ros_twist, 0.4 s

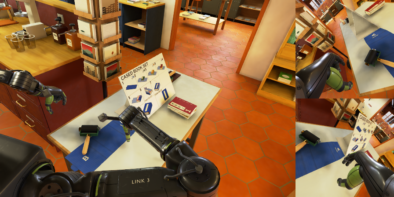R 417 -245 141, 0 0 -100, 96 27 0, 50, tips 15 14 124, 24 79 126, 6 80 126, -10 40 66, -22 40 59. L 433 123 169, 0 1 -100, -98 18 0, 39, tips 15 -9 124, 15 -84 125, 6 -44 74, -10 -41 66, -21 -40 59. Base. Camera -120 -442 778, 77 18 -61, 28 -96 7

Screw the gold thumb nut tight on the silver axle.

finished: true
